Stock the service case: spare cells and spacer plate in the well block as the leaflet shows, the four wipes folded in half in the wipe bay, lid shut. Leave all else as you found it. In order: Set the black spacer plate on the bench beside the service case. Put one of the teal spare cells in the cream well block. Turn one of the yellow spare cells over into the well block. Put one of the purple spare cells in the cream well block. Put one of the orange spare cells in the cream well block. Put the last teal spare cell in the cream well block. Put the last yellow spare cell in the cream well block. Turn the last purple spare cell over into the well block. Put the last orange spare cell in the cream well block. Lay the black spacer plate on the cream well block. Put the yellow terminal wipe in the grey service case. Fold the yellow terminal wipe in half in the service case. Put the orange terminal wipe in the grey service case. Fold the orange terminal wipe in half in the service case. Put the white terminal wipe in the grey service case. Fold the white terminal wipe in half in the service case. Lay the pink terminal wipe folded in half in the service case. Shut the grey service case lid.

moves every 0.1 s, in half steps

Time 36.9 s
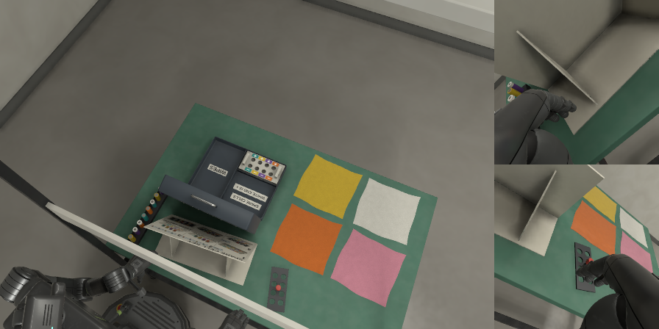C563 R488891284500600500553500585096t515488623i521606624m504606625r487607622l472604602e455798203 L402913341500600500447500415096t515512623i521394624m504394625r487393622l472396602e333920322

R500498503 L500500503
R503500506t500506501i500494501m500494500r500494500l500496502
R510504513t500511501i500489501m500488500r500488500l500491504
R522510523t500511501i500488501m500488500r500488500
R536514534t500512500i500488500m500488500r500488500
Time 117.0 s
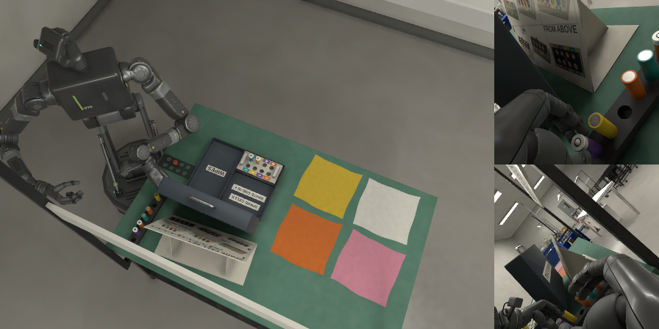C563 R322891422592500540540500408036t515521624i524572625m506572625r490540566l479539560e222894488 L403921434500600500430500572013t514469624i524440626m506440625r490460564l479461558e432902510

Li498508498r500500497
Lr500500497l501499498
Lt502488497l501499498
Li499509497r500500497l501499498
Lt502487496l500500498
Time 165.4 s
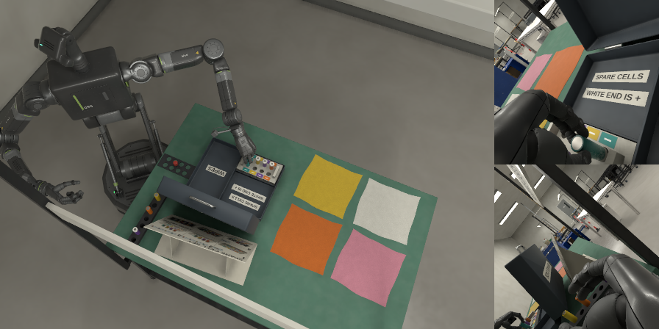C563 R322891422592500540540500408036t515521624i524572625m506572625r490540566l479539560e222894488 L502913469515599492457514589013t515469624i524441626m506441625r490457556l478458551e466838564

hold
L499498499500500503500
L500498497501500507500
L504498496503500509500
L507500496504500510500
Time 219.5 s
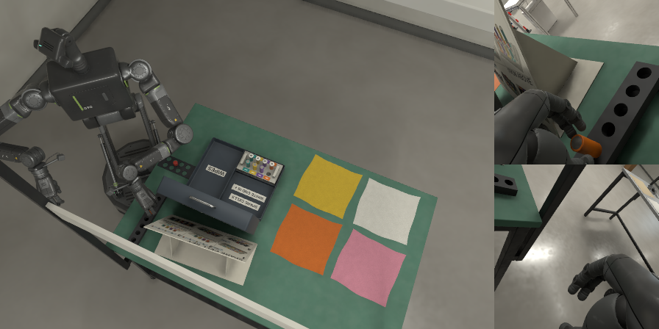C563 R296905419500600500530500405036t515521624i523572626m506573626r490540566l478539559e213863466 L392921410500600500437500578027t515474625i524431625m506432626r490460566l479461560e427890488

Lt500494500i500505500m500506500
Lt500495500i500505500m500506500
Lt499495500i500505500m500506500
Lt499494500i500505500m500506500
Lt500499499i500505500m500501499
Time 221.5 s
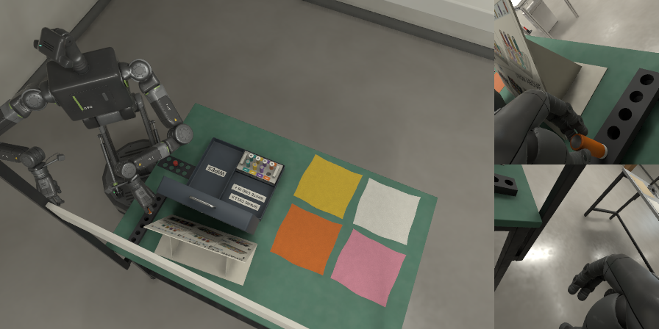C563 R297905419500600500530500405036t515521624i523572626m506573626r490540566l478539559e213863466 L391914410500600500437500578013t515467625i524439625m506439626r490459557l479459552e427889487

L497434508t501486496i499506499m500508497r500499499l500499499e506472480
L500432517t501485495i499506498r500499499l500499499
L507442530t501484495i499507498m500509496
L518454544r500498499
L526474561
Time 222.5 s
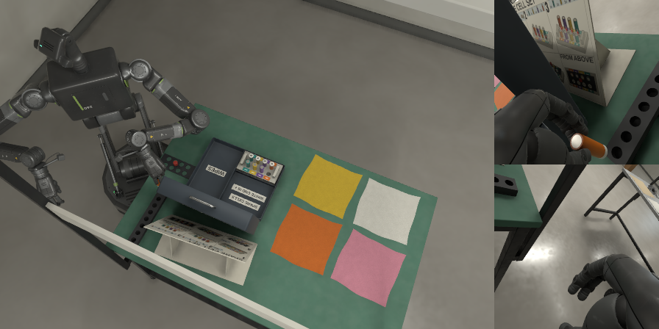C563 R297905419500600500530500405036t515521624i523572626m506573626r490540566l478539559e213863466 L404898439500600499439501579013t515467625i524439625m507439626r490457556l478458551e446882500

L552498575501510499500e578446586
L556500574503512500500e566454598
L557500567501512501500e557456609
L562500560501514501500
L569498553501516501500
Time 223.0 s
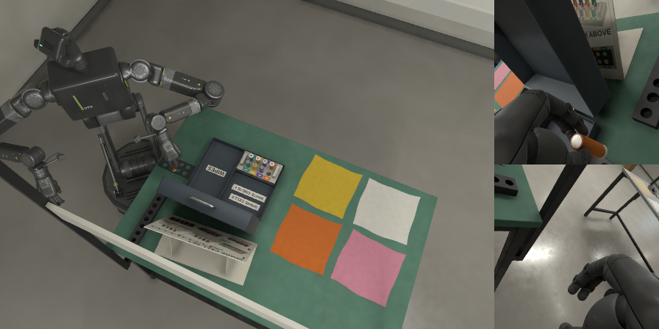C563 R297905419500600500530500405036t515521624i523572626m506573626r490540566l478539559e213863466 L420898458500600500449500586013t515467625i524439625m507439626r490457556l478458551e464868529

L576498543500518500500
L582498535500518500500
L585496529500514500500
L586496528500510500500
L586498525500506500500
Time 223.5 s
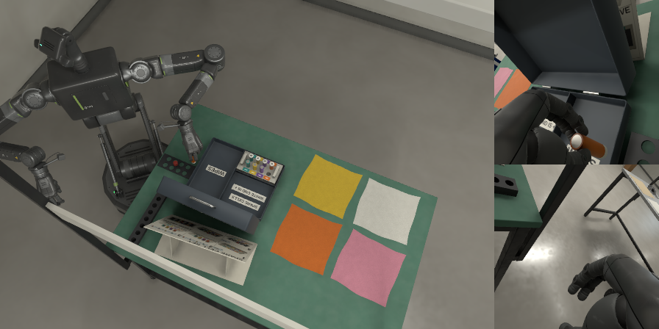C563 R297905419500600500530500405036t515521624i523572626m506573626r490540566l478539559e213863466 L443898467500600501461499592013t515467625i524439625m507439626r490457556l478458551e467843559

L585498526
L585498526
L586498525497498500500
L585498521499496499500
L585500512
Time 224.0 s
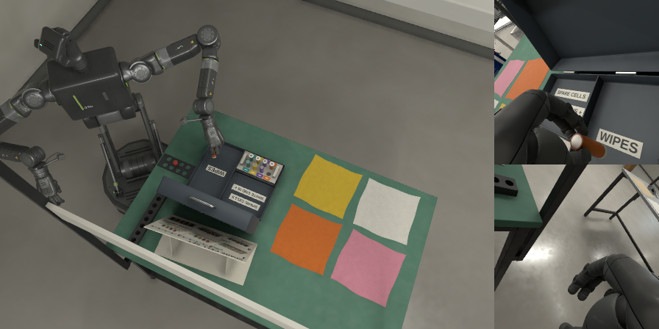C563 R297905419500600500530500405036t515521624i523572626m506573626r490540566l478539559e213863466 L466898474500600500460500592013t515467625i524439625m507439626r490457556l478458551e462825570

L585500501500498497500
L585500489499498496500
L584500480497498494500
L582500475497498491500
L582500473497498491500
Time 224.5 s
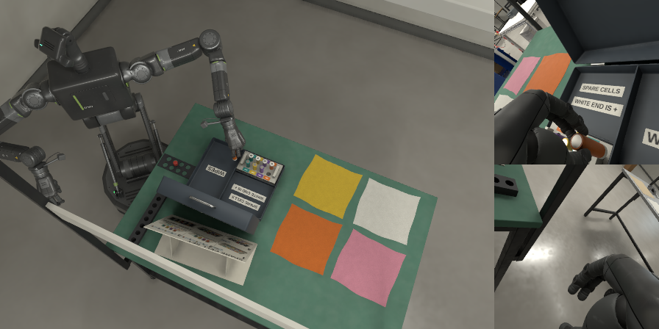C563 R297905419500600500530500405036t515521624i523572626m506573626r490540566l478539559e213863466 L490899470505600498458504591013t515467625i524439625m507439626r490457556l478458551e464829568

L582498473499498493500
L584498471499498493500
L582500473497498491500
L579500472497498491500
L574500475499498493500
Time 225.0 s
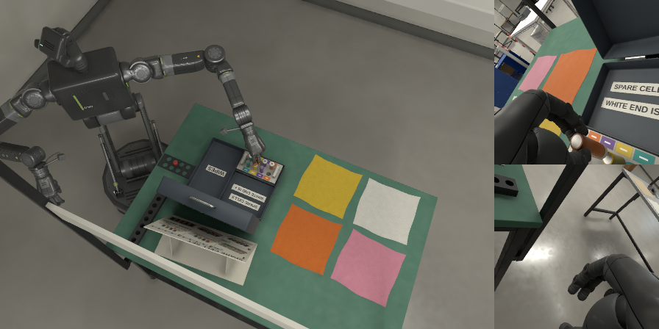C563 R297905419500600500530500405036t515521624i523572626m506573626r490540566l478539559e213863466 L513899463511599496457508590013t515467625i524439625m507439626r490457556l478458551e467843559

L565500478497498494500
L555498482
L543500486
L528498489
L516498493
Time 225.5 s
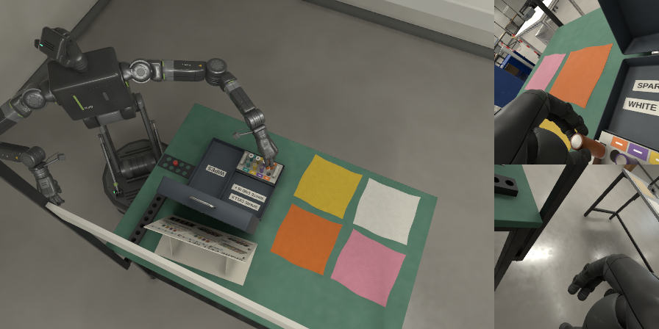C563 R297905419500600500530500405036t515521624i523572626m506573626r490540566l478539559e213863466 L526900459512599495457510590013t515467625i524439625m507439626r490457556l478458551e468853548

L507498496
L501498499
hold
hold
L497496500501500499500
hold
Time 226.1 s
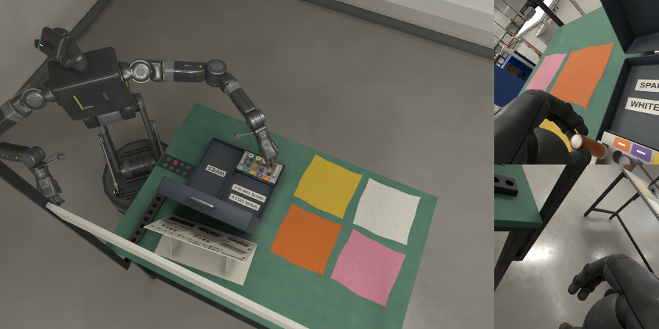C563 R297905419500600500530500405036t515521624i523572626m506573626r490540566l478539559e213863466 L526900458513599496457510590013t515467625i524439625m507439626r490457556l478458551e468854547

L497500500
L497504500499500499500
L497508500497500497500
L499514499499500496500
L499520499499500496500
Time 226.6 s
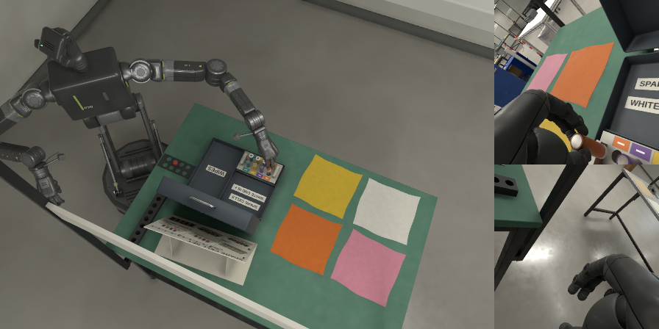C563 R297905419500600500530500405036t515521624i523572626m506573626r490540566l478539559e213863466 L526902458514599495457511590013t515467625i524439625m507439626r490457556l478458551e468854548

L497526500
L497528500
L499528499
L499524499
L497520500
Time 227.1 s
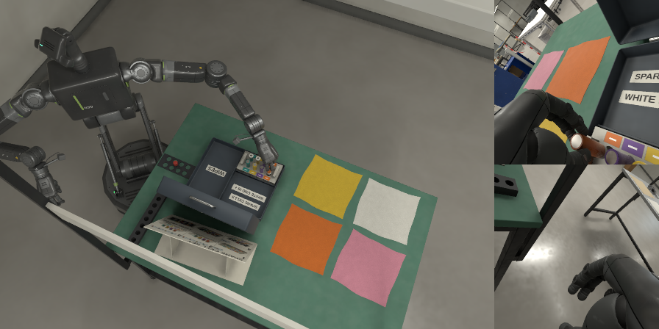C563 R297905419500600500530500405036t515521624i523572626m506573626r490540566l478539559e213863466 L526910458516599494457512590013t515467625i524439625m507439626r490457556l478458551e467856548

L497512500
L499506499
hold
hold
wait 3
L497496497
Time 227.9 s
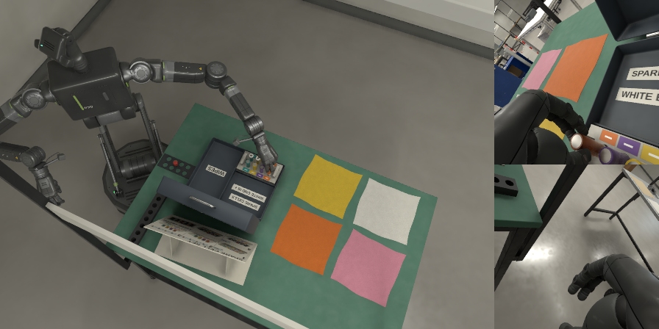C563 R297905419500600500530500405036t515521624i523572626m506573626r490540566l478539559e213863466 L526913458516599494457512590013t515467625i524439625m507439626r490457556l478458551e467857547

hold
L496496499
Lt502485495m499509496
hold
hold
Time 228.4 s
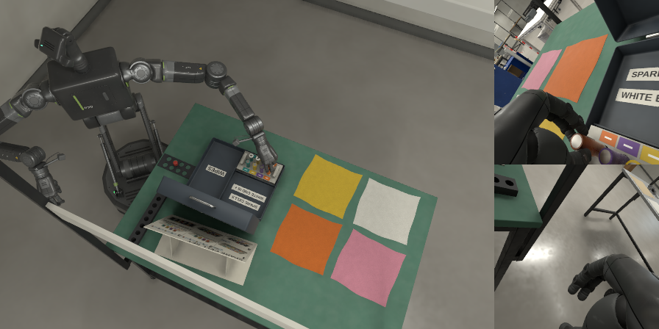C563 R297905419500600500530500405036t515521624i523572626m506573626r490540566l478539559e213863466 L526912458516599494457512590012t516467625i524439625m506439626r490457556l478458551e467857548

L500500500
L500504500497498500500
L500504500
L500502500500500500500
L497500500
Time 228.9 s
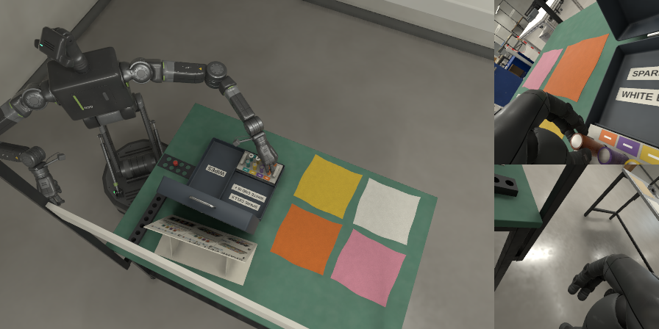C563 R297905419500600500530500405036t515521624i523572626m506573626r490540566l478539559e213863466 L526914458516599493457513589012t516466625i524439625m506439626r490457556l478458551e467858548

hold
L499498499501500501500
L500498500503500506500
L504498499503500509500
L507498496501500510500
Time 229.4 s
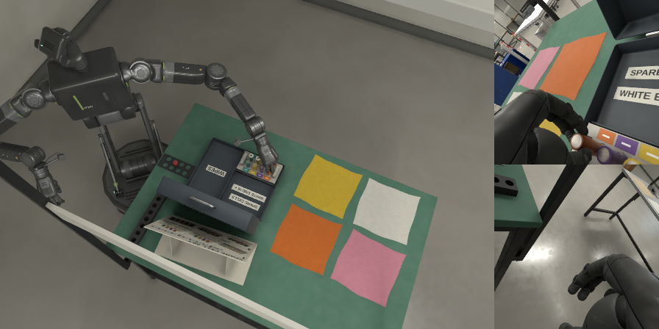C563 R297905419500600500530500405036t515521624i523572626m506573626r490540566l478539559e213863466 L526914458512599495456510589012t516466625i524439625m506439626r490457556l478458551e467859546

L507500496503500511500t500485496m500508497
L506500497506500511500
L503500497504500507500
hold
hold
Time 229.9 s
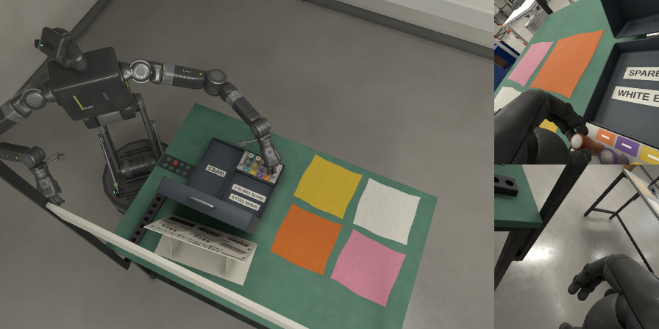C563 R297905419500600500530500405036t515521624i523572626m506573626r490540566l478539559e213863466 L528915458504600497456504590013t516466625i524439625m506439626r490457556l478458551e467861540

hold
L499498501
L499500501
L499504499
L499506499
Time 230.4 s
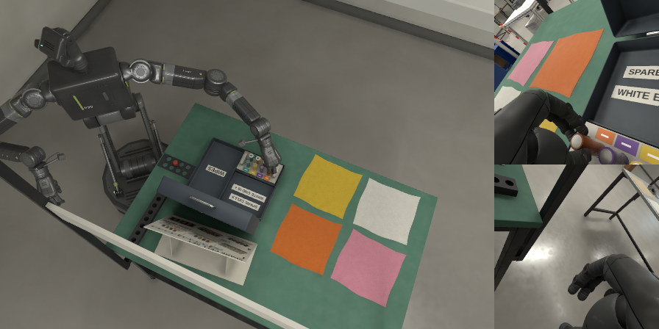C563 R297905419500600500530500405036t515521624i523572626m506573626r490540566l478539559e213863466 L528915458504600497456504590013t516466625i524439625m506439626r490457556l478458551e466861540

L499510499500500503500
L500510500
L499510499
L497508500
L497504500
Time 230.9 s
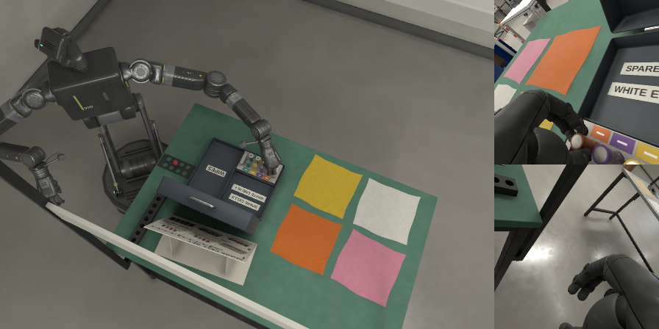C563 R297905419500600500530500405036t515521624i523572626m506573626r490540566l478539559e213863466 L528919458503600497456504590013t516466625i524439625m506439626r490457556l478458551e466863539

L500500500
hold
hold
hold
Lt500493498i499504499m500504499
Lt499500500i500501500m500501500
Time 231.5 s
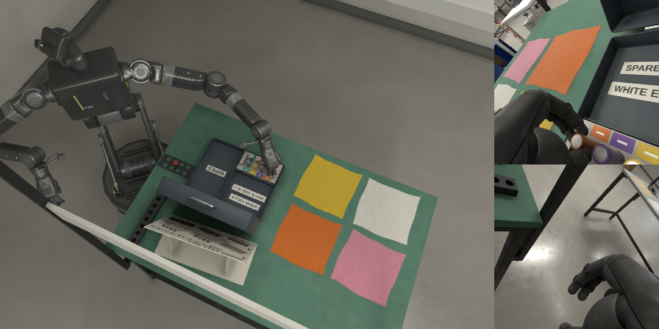C563 R297905419500600500530500405036t515521624i523572626m506573626r490540566l478539559e213863466 L528919458503600497456504590013t516467625i524438625m506439626r490457556l478458551e466863538

Lt500501500i500499500m500499500
Lt500501500i500498500m500498500
Lt500501500i500497500m500498500
Lt500502500i500497500m500497500
Lt500508499i500493500m500493499r500502504l501502502
